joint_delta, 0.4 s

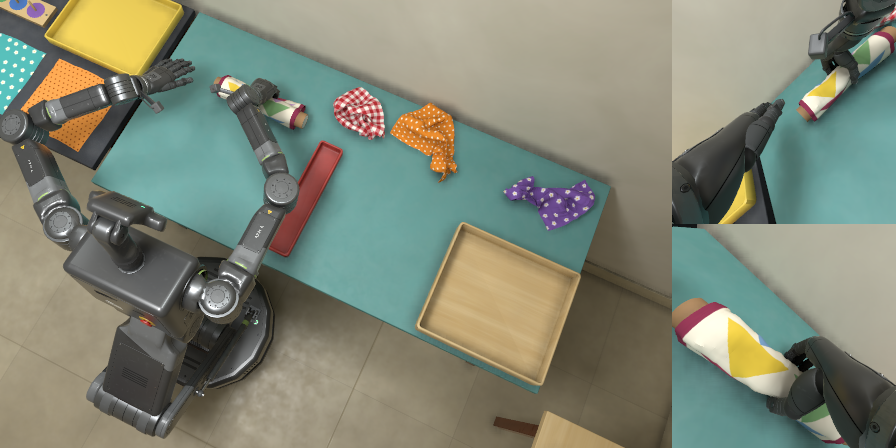R joints 93 4 -84 55 53 -67 53, 693 22 37, 0 0 -100, 100 7 0, 49, tips 16 12 125, 21 76 125, 4 76 126, -13 75 122, -27 72 109. L joints 95 59 -74 110 64 -71 43, 560 243 131, 9 -1 -100, -98 17 -9, 29, tips 56 -104 74, 27 -143 97, 4 -153 102, -18 -145 98, -40 -122 85. Torso joints 187. Base. Camera -1 -554 1626, 26 11 -96, 42 -91 1

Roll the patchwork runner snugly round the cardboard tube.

R495511498531492492518486t500521497i500491499m500494499r500498500l499500500 L500500500500500500500501t499500500i500500500m500500500r500501501l500500501 B500500500
